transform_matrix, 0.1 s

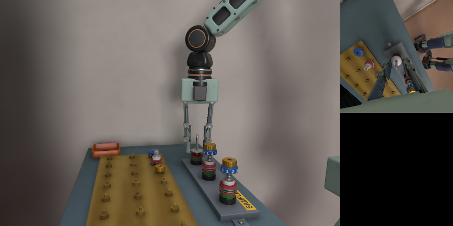R 359 -275 922, 0 0 -100, -97 25 0, 33. Base. Camera 568 377 1125, -19 -97 -17, -98 20 1
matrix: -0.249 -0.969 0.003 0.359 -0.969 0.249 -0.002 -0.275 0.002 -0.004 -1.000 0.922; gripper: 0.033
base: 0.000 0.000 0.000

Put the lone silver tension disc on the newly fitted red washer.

matrix: -0.249 -0.968 0.005 0.359 -0.969 0.249 -0.003 -0.275 0.002 -0.005 -1.000 0.912; gripper: 0.000
